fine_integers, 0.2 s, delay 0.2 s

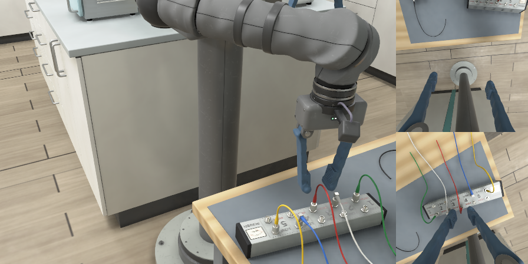R 689 -179 106, 0 0 -100, -30 -95 0, 28. L 416 2 262, 0 0 -100, -24 -97 0, 124. Camera 1103 -607 546, -77 37 -52, 43 90 -1
68888,-17915,10564,-31046,4766,-64,2812,41600,219,26203,31171,-3779,-9,12400

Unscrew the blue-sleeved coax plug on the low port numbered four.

70897,-22422,12166,-31321,2315,-63,2812,41604,217,26205,31174,-3774,-4,12400
